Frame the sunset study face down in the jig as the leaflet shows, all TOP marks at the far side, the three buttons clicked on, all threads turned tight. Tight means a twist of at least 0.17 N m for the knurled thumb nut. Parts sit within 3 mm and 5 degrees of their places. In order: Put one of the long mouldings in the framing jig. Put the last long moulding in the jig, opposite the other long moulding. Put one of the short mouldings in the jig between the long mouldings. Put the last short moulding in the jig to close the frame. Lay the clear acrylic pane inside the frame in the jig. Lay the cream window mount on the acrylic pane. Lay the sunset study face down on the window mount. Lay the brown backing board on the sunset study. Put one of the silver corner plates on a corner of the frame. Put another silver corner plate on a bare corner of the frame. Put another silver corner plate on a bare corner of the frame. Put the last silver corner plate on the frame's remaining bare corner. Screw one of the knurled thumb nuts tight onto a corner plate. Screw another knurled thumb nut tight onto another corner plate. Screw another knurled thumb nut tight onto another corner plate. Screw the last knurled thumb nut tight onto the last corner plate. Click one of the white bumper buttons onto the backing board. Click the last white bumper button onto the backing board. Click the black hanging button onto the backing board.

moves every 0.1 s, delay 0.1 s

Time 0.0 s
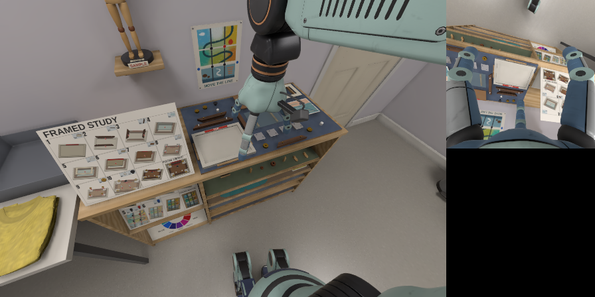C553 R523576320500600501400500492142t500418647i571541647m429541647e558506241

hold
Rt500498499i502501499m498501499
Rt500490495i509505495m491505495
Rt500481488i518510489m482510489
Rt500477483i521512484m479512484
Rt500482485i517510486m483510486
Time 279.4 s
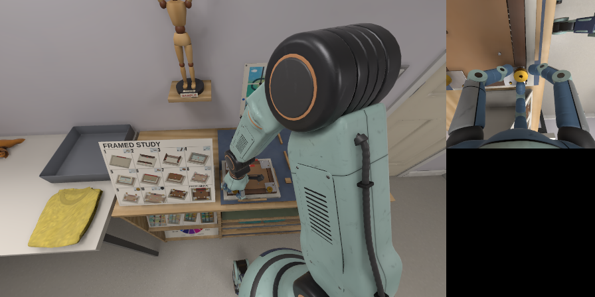C553 R516670322500600500459500409031t500476646i520512646m480512647e532526294

R500500500500467500500
R500500500500489500500t500505500i496498500m504497500
Rt500505500i496497500m504497500
Rt500502500i496497500m502499500
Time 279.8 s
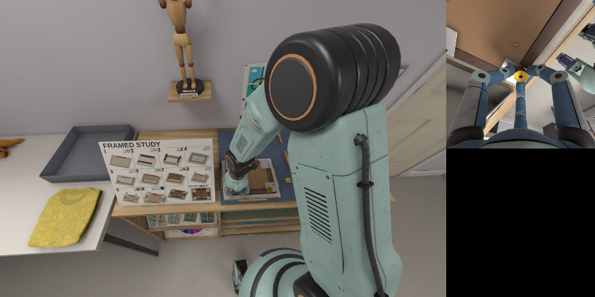C553 R516670322500600500509500400023t500481647i517510646m483510647e532526294

Rt500502499i498498499m503498498
Rt500507497i492495496m510495495
R500500500t500510495i489494493m513493493
Ri489494494m512493494
hold
Rt500508496
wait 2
R500499500500522500500
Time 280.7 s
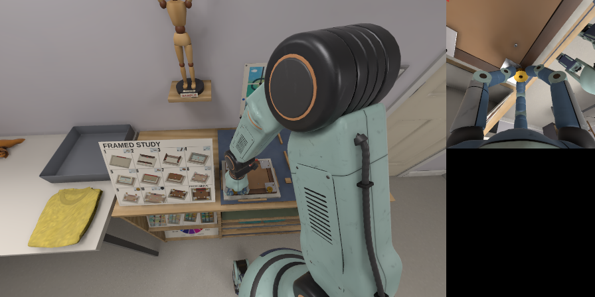C553 R516670322500600500508500400019t500483646i516509646m485509646e532526294

R500499500500544500500
R500500500500550500500t500509496i488494494m511492494
R500500500500551500500t500510495i486494493m513491493
R500499500500551500500t500512495i485493492m514490492
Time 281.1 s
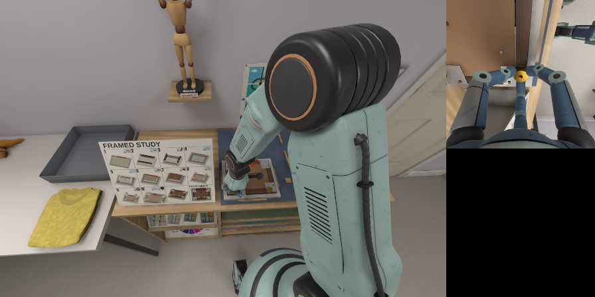C553 R516670322500600500441500419019t500483646i516509646m485509646e532526294

R500499500500552500500t500512494i484492491m515490491
R500500500500552500500
R500500500500552500500
R500499500500551500500
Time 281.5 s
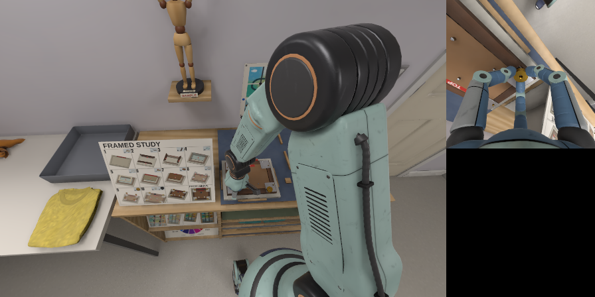C553 R516670322500600500401500484019t500483646i515509646m485509646e532526294

R500499500500551500500
R500500500500551499500
R500500500500552499500
R500500500500552500500
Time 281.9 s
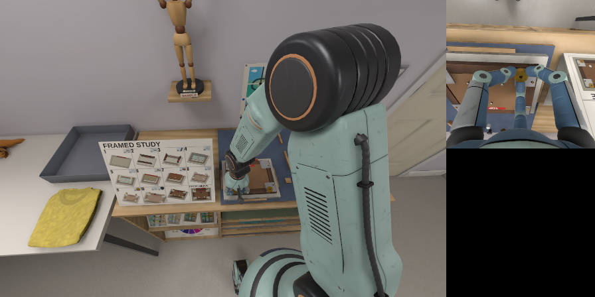C553 R516670322501600500413500550019t500483646i515509646m485509646e532526294

R500499500500551500500
R500499500500551500500
R500500500500551500500
R500500500500551500500
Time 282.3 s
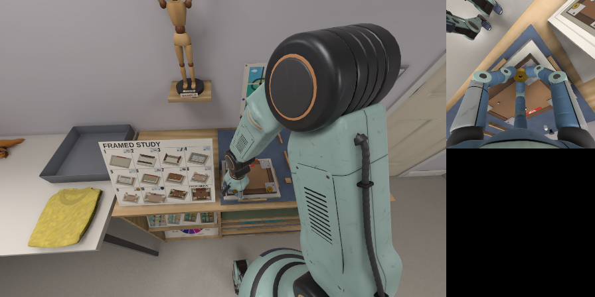C553 R516670322500600500474500596019t500483646i515509646m484508646e532526294

R500499500500552500500
R500499500500551500500
R500500500500548500500t500509496i489494494m512493494
R500500500500530500500t500503499i496498498m504498498
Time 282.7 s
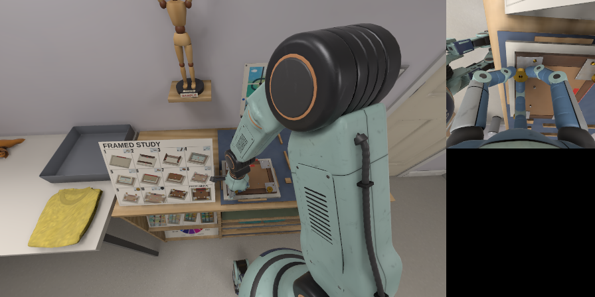C553 R516670322500600500549500587019t500483646i515509646m484508646e532526294

R500499500500510500500t500499500i501501500m499500500
Rt500497500i503502500m497501500
Rt500496500i503502500m497502500
R500500500
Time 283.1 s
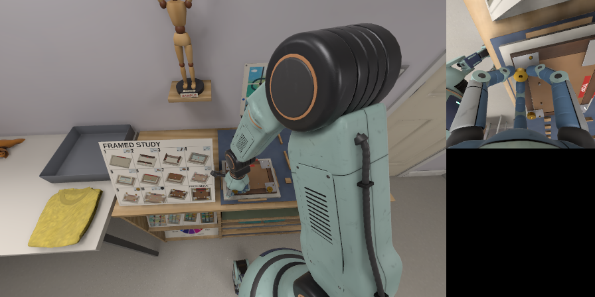C553 R516670322500600500563500578024t500480646i517510646m482510647e532526294

Rm498501500
Rt500498500i501501500m498501500
Ri501501500
Ri502500500
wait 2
R500500500500476500500
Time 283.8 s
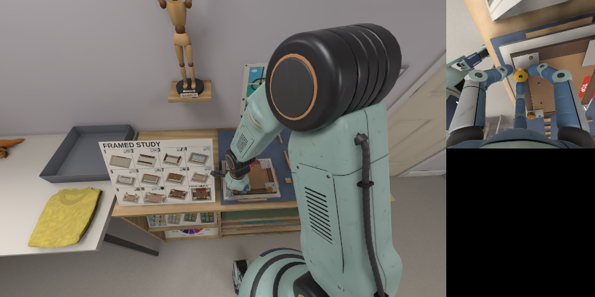C553 R516670322500600500563500578031t500477646i521512646m479512647e532526294

R500500500500452500500
R500500500500444500500
R500500500500443500500
R500500500500442501500
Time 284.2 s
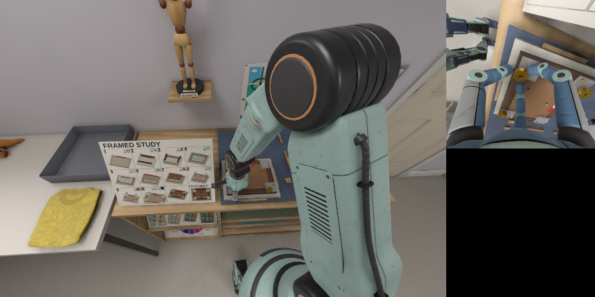C553 R516670322500600500489500599031t500476646i521511646m479512647e532526294

R500500500500443501500
R500500500500443500500
R500500500500443500500
R500500500500443500500
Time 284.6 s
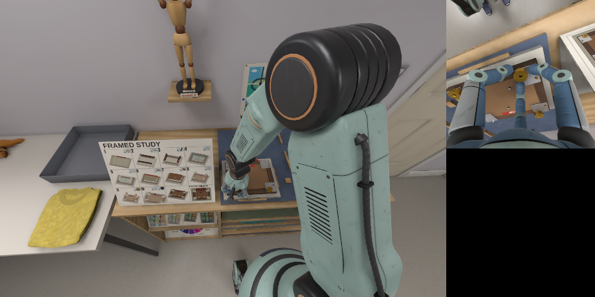C553 R516670322500600500424500565031t500476646i521511646m479512647e532526294

R500500500500443500500
R500500500500443500500
R500500500500443500500
R500500500500443500500
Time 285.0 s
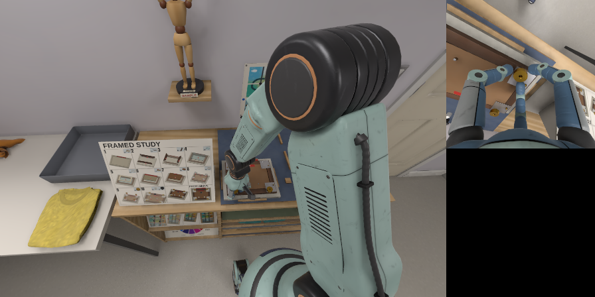C553 R516670322500600500401500484031t500476646i521511646m479512647e532526294

R500500500500443500500
R500500500500444500500
R500500500500443500500
R500500500500442500500
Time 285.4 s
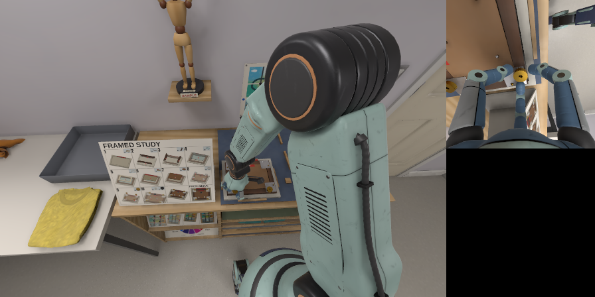C553 R516670322500600500449500414031t500476646i521511646m479512647e532526294

R500500500500447501500t500505500i496498500m504498500
R500500500500467501500i492496500
R500499500500489500500i495497500m504498500
Rt500505500i496498500m504498500
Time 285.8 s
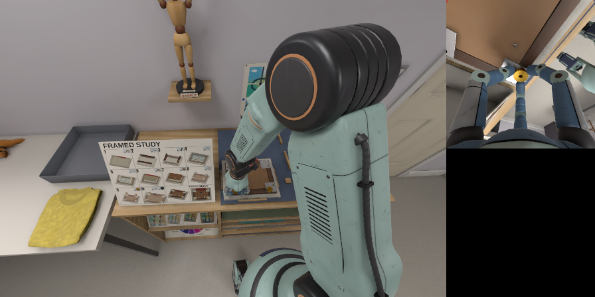C553 R516670322500600500508500400024t500480647i517509646m482510647e532526294

R500500500500500500500t500499500i501501500m504498500
Rt500502499i497498499m503499499
Rt500507497i490494496m508495496
Rt500510495i487492493m511494493
Rm511494494
Rt500509496
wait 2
R500500500500522500500
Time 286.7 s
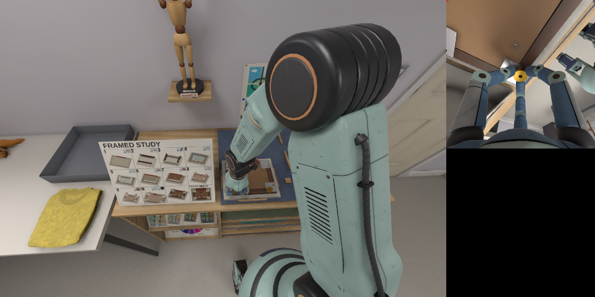C553 R516670322500600500508500400019t500482646i515509646m485509646e532526294

R500500500500543500500
R500499500500550500500i488494494m511493494
R500499500500552499500t500510496i486493493m512492493
R500500500500552499500t500512495i484492492m514491492
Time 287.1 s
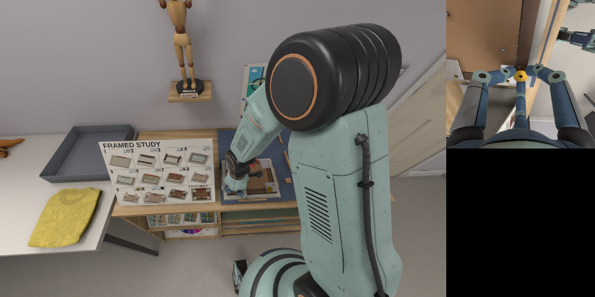C553 R516670322500600500458500409019t500482646i516508646m485509646e533526294

R500500500500552500500i483492491m514490492
R500500500500552500500
R500499500500552500500t500512494
R500499500500551500500
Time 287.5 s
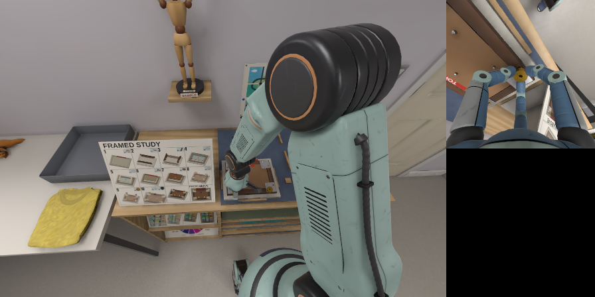C553 R516670322500600500406500466019t500482646i515508646m485509646e532526294

R500500500500552500500
R500500500500552500500
R500499500500551500500
R500499500500552500500
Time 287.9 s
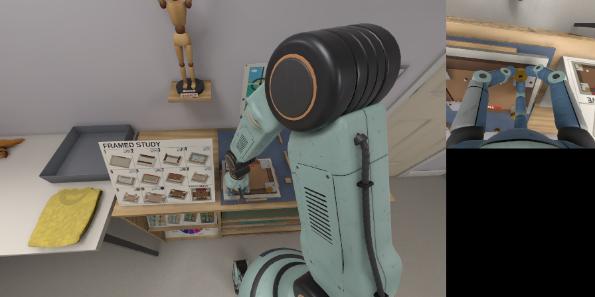C553 R516670322500600500409500542019t500482646i515508646m485509646e532526294

R500500500500552500500
R500500500500552500500
R500499500500552500500
R500499500500552500500
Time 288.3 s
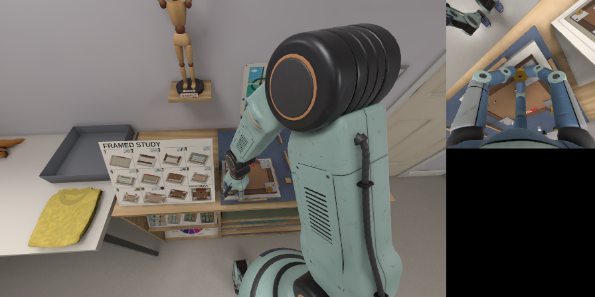C553 R516670322500600500466500594019t500483646i515508646m485509646e532526294

R500500500500552500500
R500500500500551500500
R500499500500548500500t500509496i487494493m511493494
R500499500500530500500t500503499i496498498m504497498
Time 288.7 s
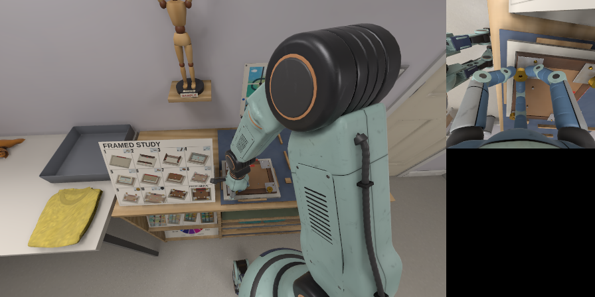C553 R516670322500600500542500591019t500483646i515508646m485509646e532526294

R500500500500510500500t500499500i501500500m499500500
Rt500497500i503502500m497501500
Rt500496500i503502500m496502500
hold
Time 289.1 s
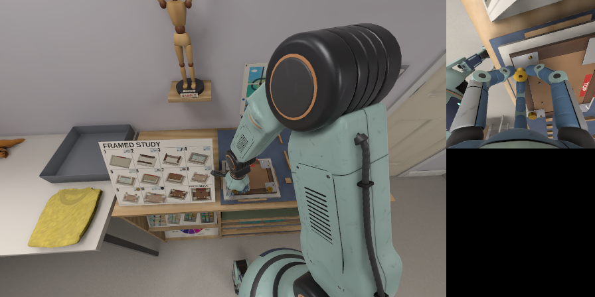C553 R516670322500600500565500576023t500480646i517509647m483510646e532526294

Ri502502500
Rt500499500
Rt500499500i501501500m499501500
Rt500499500i501501500
Rt500499500
hold
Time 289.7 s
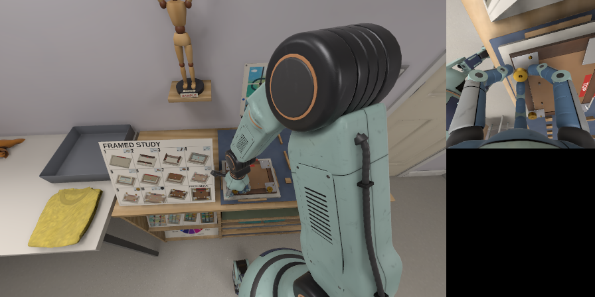C553 R516670322500600500565500576031t500476646i520512646m480512646e532526294

hold
R500500500500476500500
R500500500500452500500
R500500500500445500500
R500499500500444500500
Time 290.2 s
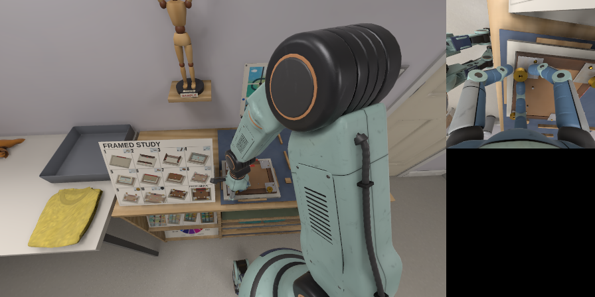C553 R516670322500600500524500597031t500476646i520512646m480512646e532526294

R500499500500443500500
R500500500500442500500
R500501500500443500500
R500500500500444500500
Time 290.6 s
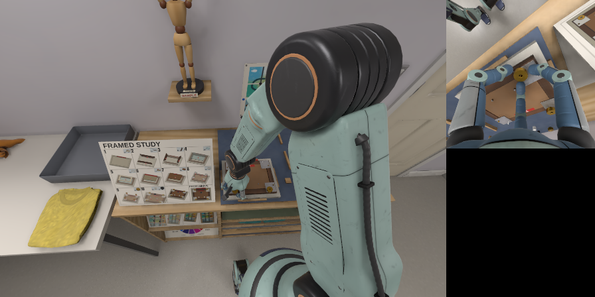C553 R516670322500600500441500581031t500476646i520512646m480512646e532526294

R500500500500444500500
R500500500500443500500
R500500500500442500500
R500500500500444500500
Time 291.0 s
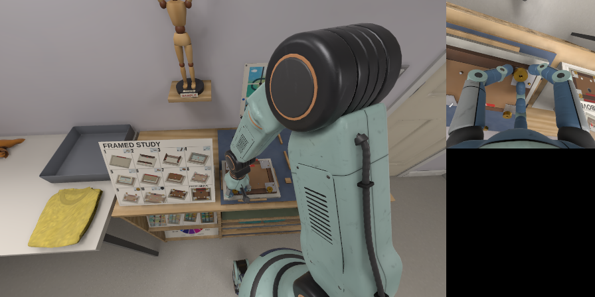C553 R516670322500600500400500509031t500476646i520512646m480512646e532526294

R500500500500443500500
R500500500500443500500
R500500500500443500500
R500500500500443500500
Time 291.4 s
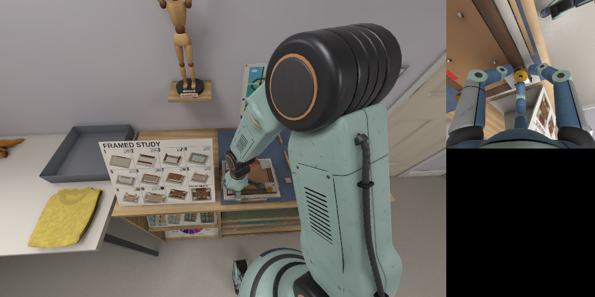C553 R516670322500600500429500430031t500476646i520512646m480512646e532526294

R500500500500443500500
R500499500500447500500t500505500i496498500m503498500
R500499500500467500500
R500500500t500505500i496497500m503498500
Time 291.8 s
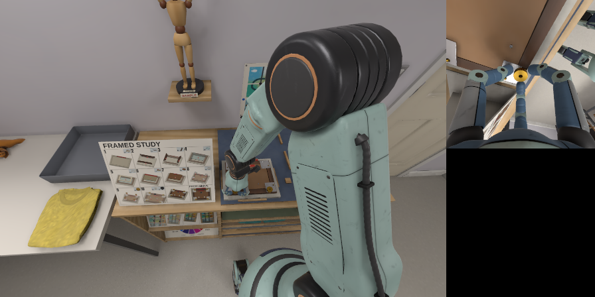C553 R516670322500600500500500400028t500479647i519511647m481511646e532526294

Rt500505500i496497500m504498500
Rt500499500i496497500m503498500
Rt500501500i499499500m500499500
Rt500506497i493496496m506496497
Rt500512495i487493493m512493494
Rt500514493i484491490m516491491
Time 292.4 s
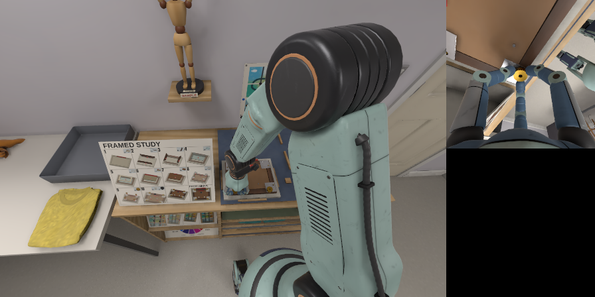C553 R516670322500600500504500400021t500481647i516509647m483509646e532526293

hold
Ri485491491
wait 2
R499500500500522500500
R500500500500545500500
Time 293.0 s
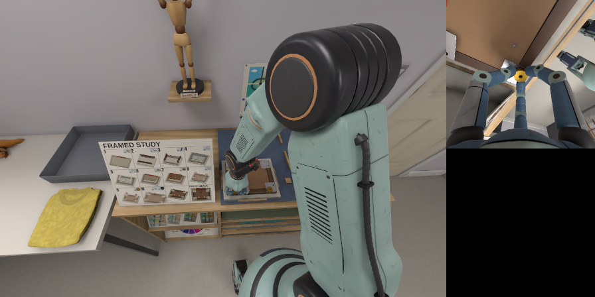C553 R516670322500600500499500400019t500483646i515508646m484510646e532526294

R500500500500554500500
R500500500500554500500t500512495i484493492m513489492
R500500500500554500500
R500499500500555500500i483494492
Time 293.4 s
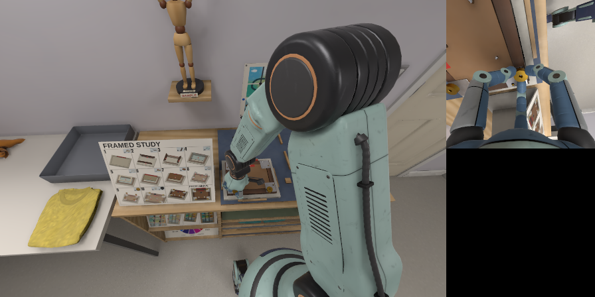C553 R516670322500600500421500439019t500483646i516507646m485510646e532526294

R500500500500554500500
R500500500500554500500
R500500500500555500500
R500500500500551500500m512488492
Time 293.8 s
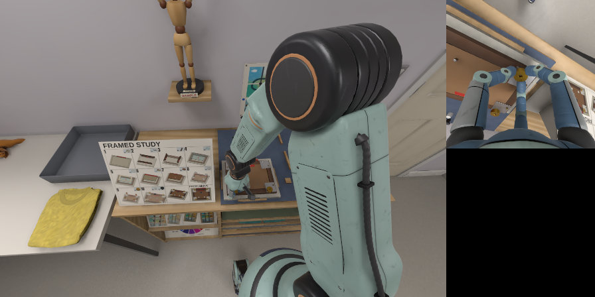C553 R516670322500600500400500506019t500483646i516508646m485510646e532526294

R500500500499531500500
R500500500499511500500
R500500501500502500500t500510495i486495493m511490493
Rt500508496i488497494m508492495
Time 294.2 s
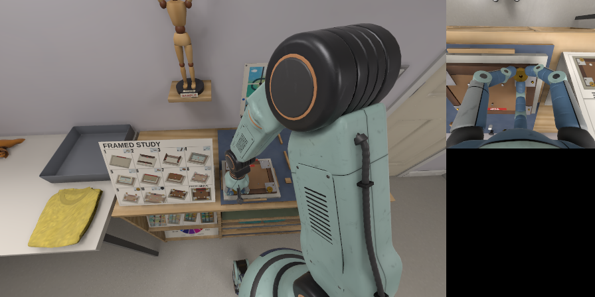C553 R516670322500600500410500543019t500483646i515508646m484509646e532526294

hold
R500500500500502500500t500511495i485495493m511491493
R500500500500511500500t500512494i484494492m513490492
R500500500500522500500i484493492m514490492
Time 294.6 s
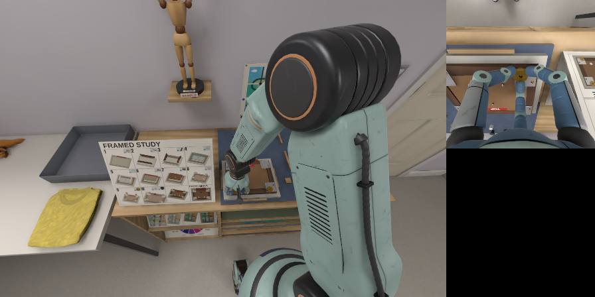C553 R516670322500600500413500549019t500483646i515509646m484509646e532526294

R500500500500527500500t500511495i485494493m513491493
R500500500500527500500
R500499500500525500500
R500499500500523500500
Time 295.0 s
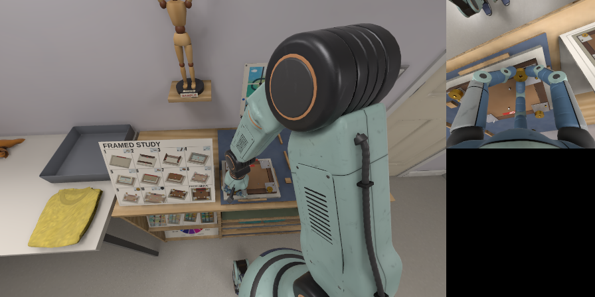C553 R516670322500600500436500577019t500483646i515509646m484509646e532526294

R500500500500520500500
R500500500500517500500
R500500500500514500500
R500500500500512500500
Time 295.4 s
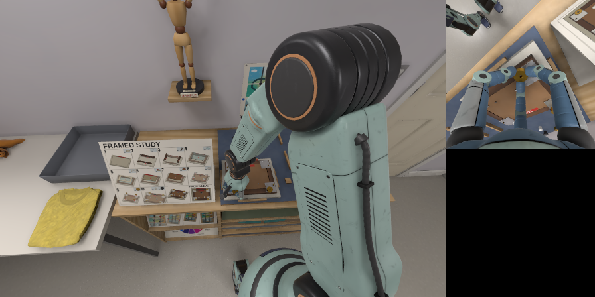C553 R516670322500600500460500592019t500483646i515509646m484509646e532526294

R500500500500510500500t500512495i484493492m513489492
R500500500500508500500t500514493i482492490m515488490
R500500500500507500500t500515493i480491489m517487489
R500500500500506500500t500516492i479490488m518486488
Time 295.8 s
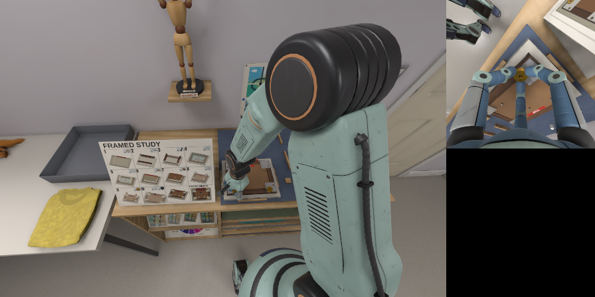C553 R516670322500600500474500597019t500483646i515508646m485509645e532526294

R500499500500504500500
hold
hold
R500500500500507500500
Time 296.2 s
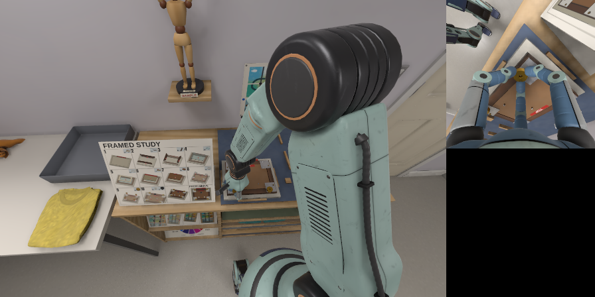C553 R516670322500600500478500598018t500483646i515508646m485509645e532526294

R500500500500513500500
R500500500500516499500
R500499500500516499500
R500499500500516500500
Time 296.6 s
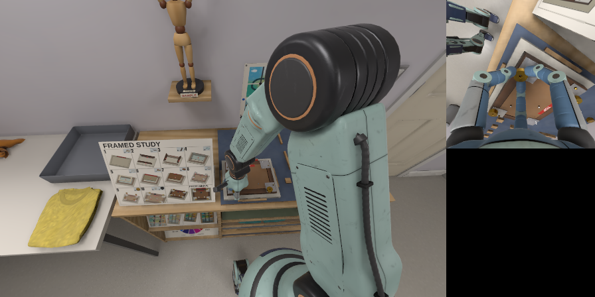C553 R516670322500600500497500600018t500483646i515507646m485510645e532526294

R500500500500516500500i478492488
R500500500500516500500
R500500500500515500500
R500500500500513500500i478494488m516484489
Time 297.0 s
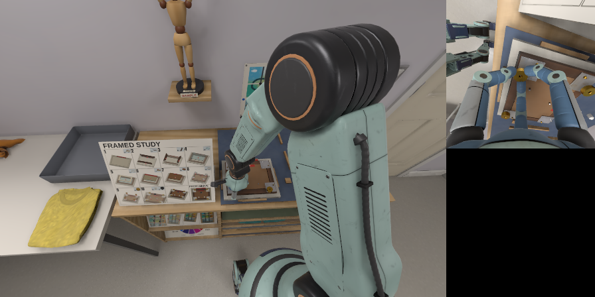C553 R516670322500600500521500598018t500483646i515507646m486510645e532526294

R500499500500512500500
R500499500500510500500
R500500500500509500500
R500500500500508500500i477495488m516483488
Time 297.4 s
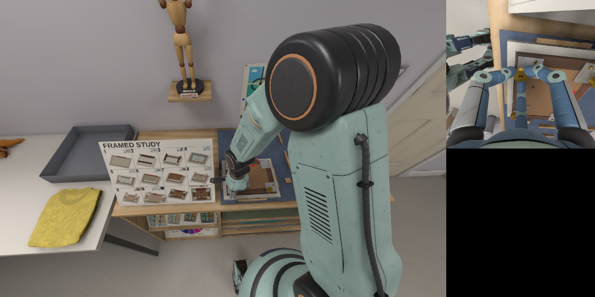C553 R516670322500600500536500593018t500483646i515507646m486510645e532526294

R500500500500506500500
hold
hold
R500499500500505500500m515482488
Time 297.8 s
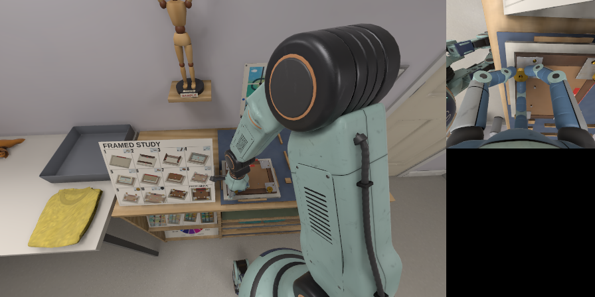C553 R516670322500600500542500591018t500483646i515507646m486510645e532526294

R500499500500508500500
R500500500500508500500
R500500500500507500500i476496488m515482488
hold
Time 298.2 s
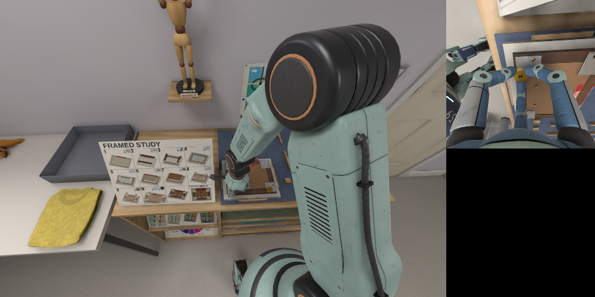C553 R516670322500600500552500586018t500483646i515507646m485510645e532526294

hold
Rt500512494i482496491m512487491
Rt500504499i494498498m504495498
Rt500499500i501500500m499501500
Rt500497500i503501500m498502500
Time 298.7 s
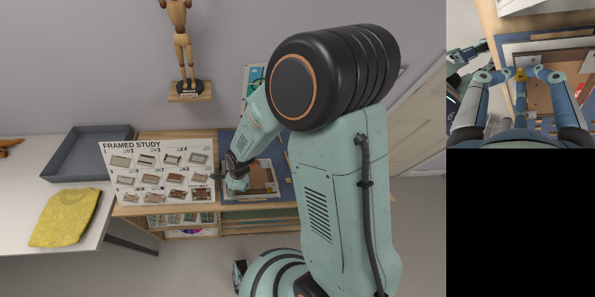C553 R516670322500600500552500585019t500483646i515508646m484509646e532526294

Rt500496500i503502500m496502500
Rm497501500
Rt500498500i502502500m498500500
Rt500498500i502502500
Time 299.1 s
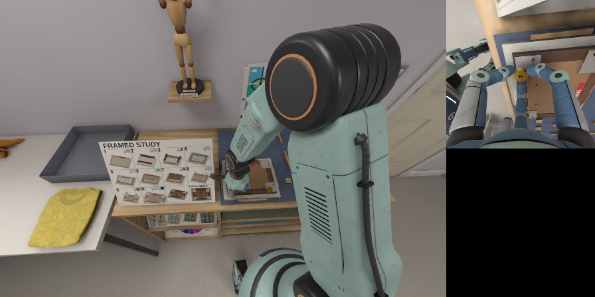C553 R516670322500600500553500585028t500478646i519510646m481512646e532526294

Rm499500500
Rm499500501
Rt500499500
Ri500501500
hold
R500498500
R500492500
R501485500
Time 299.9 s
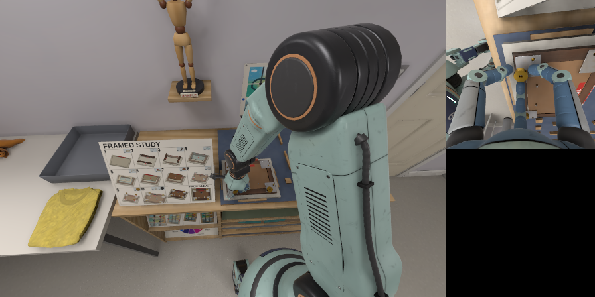C553 R516669322500600500553500585031t500476647i520512646m480512647e533525292

R505481500
R510481501t500497500i503502500m497502500
R514489508500498500500
R514497516500496500500
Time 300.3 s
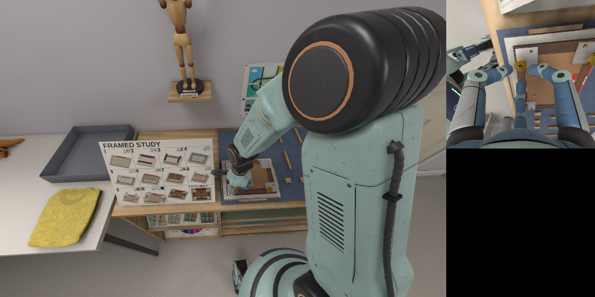C553 R518662322500600500553500585032t500476647i521512646m479512647e536521288

R510500529500493500500
R506500540500490500500
R505501551500487499500
R505500560500485500500
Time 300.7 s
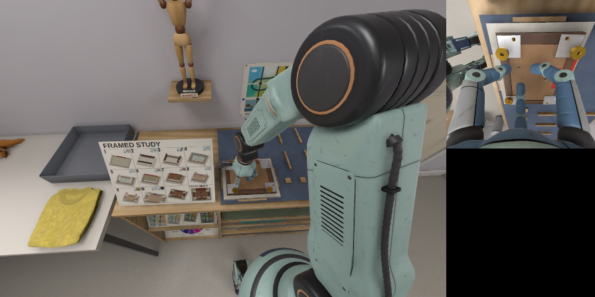C553 R523661334499600500544501590038t500473647i523514646m477513647e539524292

R505500564501484500500
R505500564501484500500
R505500564501483500500
R505500564501483500500
